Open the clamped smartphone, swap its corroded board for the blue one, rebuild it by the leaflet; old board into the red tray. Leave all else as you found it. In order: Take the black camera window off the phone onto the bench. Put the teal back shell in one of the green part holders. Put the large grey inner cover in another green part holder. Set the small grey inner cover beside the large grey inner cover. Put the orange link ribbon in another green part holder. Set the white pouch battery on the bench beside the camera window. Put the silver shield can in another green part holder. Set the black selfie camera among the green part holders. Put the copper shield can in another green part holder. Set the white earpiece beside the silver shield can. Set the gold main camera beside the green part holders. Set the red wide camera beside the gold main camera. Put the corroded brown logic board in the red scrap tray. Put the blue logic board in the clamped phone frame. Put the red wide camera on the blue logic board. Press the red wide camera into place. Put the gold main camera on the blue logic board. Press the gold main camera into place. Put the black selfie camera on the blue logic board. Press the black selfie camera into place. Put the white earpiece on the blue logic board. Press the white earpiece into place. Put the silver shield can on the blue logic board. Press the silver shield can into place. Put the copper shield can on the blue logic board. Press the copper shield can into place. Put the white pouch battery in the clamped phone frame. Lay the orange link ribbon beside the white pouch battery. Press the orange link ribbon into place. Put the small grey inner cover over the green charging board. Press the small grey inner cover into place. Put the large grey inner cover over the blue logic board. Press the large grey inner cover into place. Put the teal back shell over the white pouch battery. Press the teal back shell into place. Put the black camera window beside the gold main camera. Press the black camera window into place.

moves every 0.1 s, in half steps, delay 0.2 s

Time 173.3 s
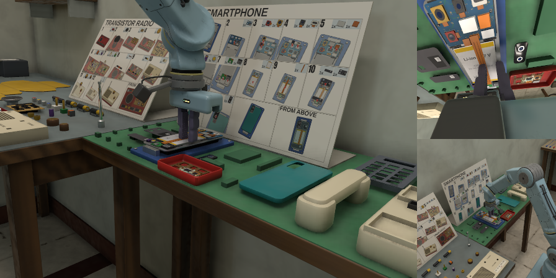C516 R492549420501600501573500432016e440450377

R498496501499498503510
R496490502500492500500
R495486503500482500500
R491488505500472500500
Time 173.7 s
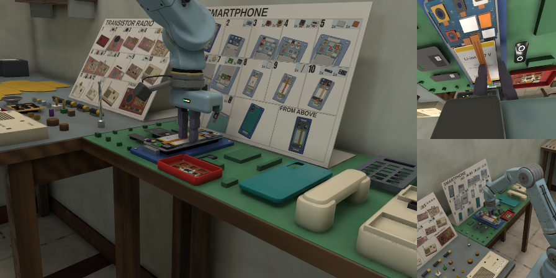C516 R491548420500600501575501433026e440450377

R487492505500466500500
R480494508500464500500
R476496510500464500500
R471496513500464500500
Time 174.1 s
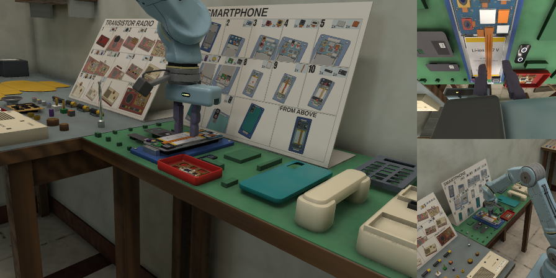C516 R488546421500600501588500453026e438449375

R469496514500464500500
R467498515500464500500e495494491
R467500515500464500500
R466500513500464500500
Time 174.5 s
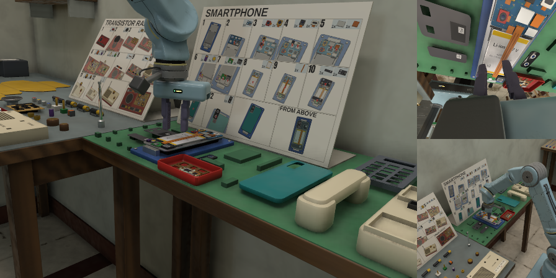C516 R482545424500600501598500479026e437447374

R463502515500464500500
R467502515500464500500
R467502515500464500500
R471504513500464500500
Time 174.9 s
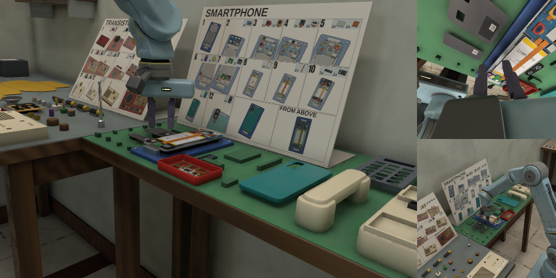C516 R474546427500600500600500506026e435446373

R472506512500464500500
R478510509500464500500
R480510508500464500500
R483512506500464500500
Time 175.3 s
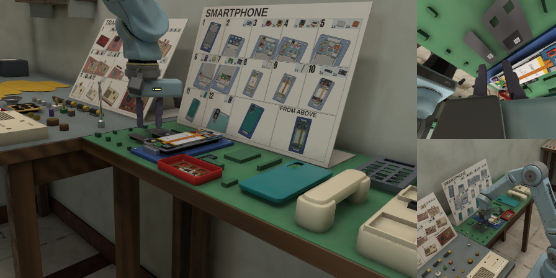C516 R468547429500600500594499533026e434446374

R488514506500464500500
R493514504500466500500
R496514502500466500500
R497512499500470500500
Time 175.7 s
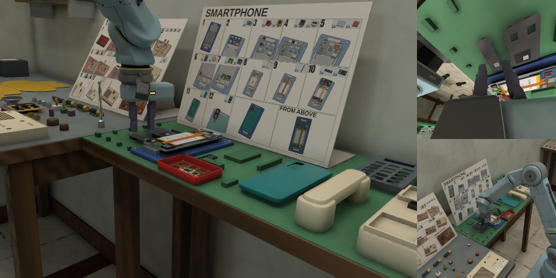C516 R465550431501600500582499558026e436447374

R499508498501478502500
R500504500500488500500
R500502500500496500500
R500500500
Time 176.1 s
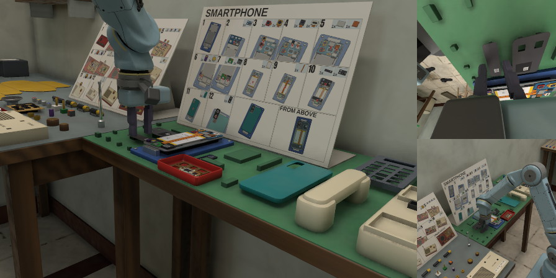C516 R465552430500600501571499571026e438448374

hold
hold
R500504500
R500510500
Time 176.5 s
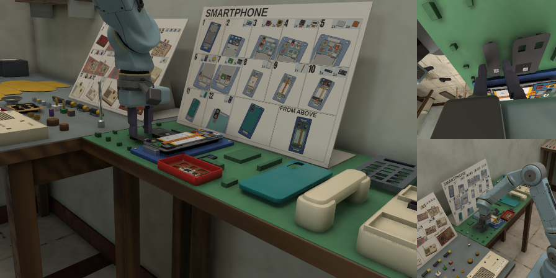C516 R465552430500600501570499571026e438448374

R500510500
R500506500
R501504502
R502502504
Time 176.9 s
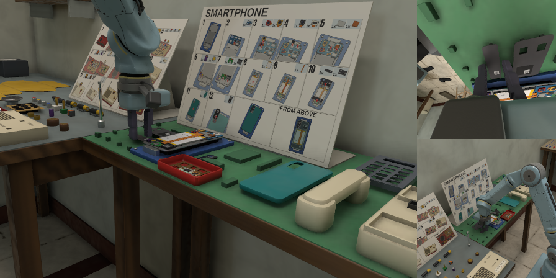C516 R465553430500600501571499571026e439448374

hold
hold
R500500500500500500497
hold
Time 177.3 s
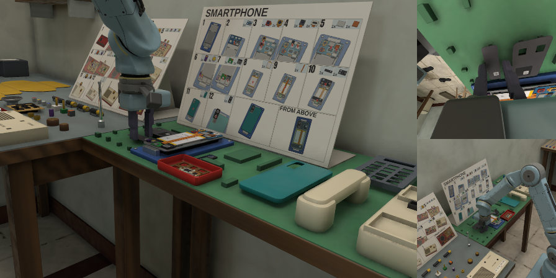C516 R465554431500600501571499571026e439449374

R500500500500500500496
hold
R500500500500500500495
hold
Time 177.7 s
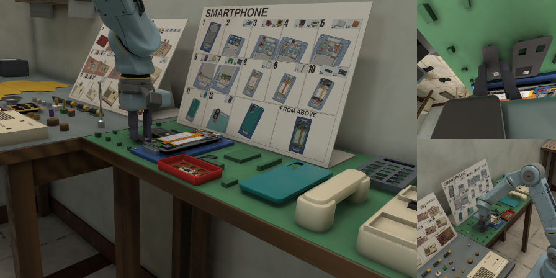C516 R465554431500600501571499571022e439449374

hold
R500492500
R502482499
R506468490
R514460475
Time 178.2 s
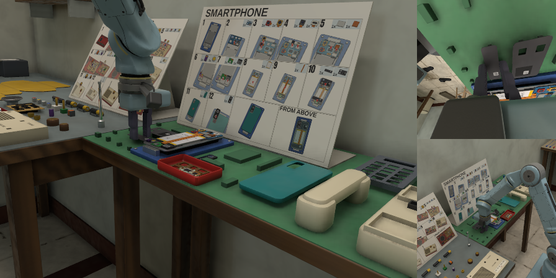C516 R465552431500600501571499571021e438448374

R528464450
R542474429500498500500
R546484423
R540494430
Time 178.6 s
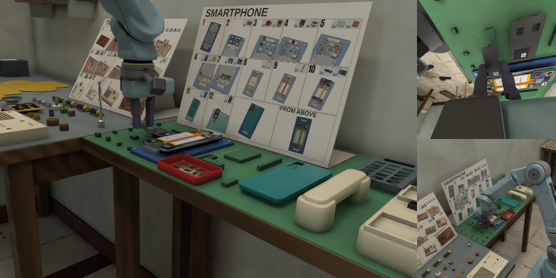C516 R470545423501600501570499571021e435444365

R528508450
R517518471
R509520486
R503516496
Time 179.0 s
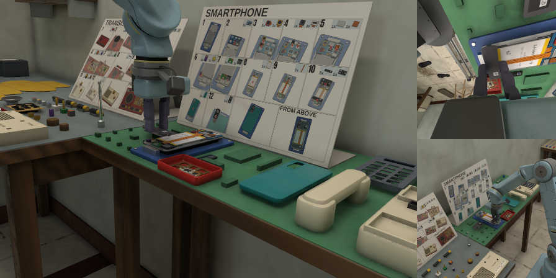C516 R478545410500600501570499571021e437444360

R500510500
R500506500
R500502500
hold
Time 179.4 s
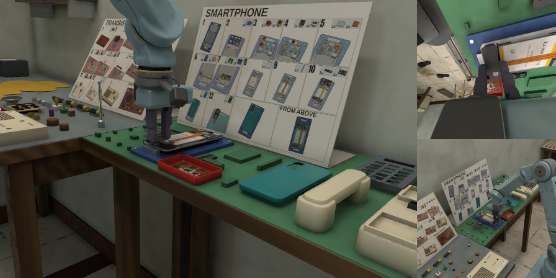C516 R478548409501600501570499572021e438444360

hold
hold
R500504500500498500500
R500506500
R500506500
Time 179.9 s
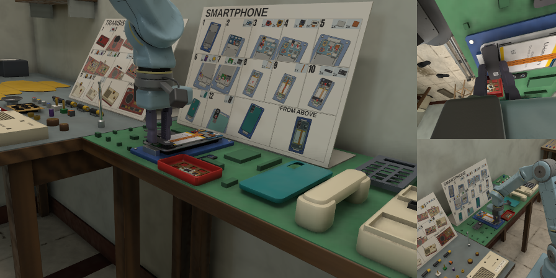C516 R478548409501600501569499572021e438445360

hold
hold
R500502500500500500510
hold
R500500500498500501503
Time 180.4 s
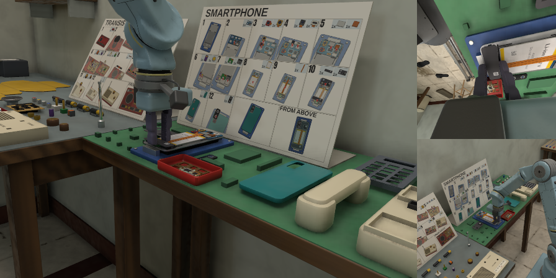C516 R478549409501600501569499572021e439445360

hold
hold
hold
hold
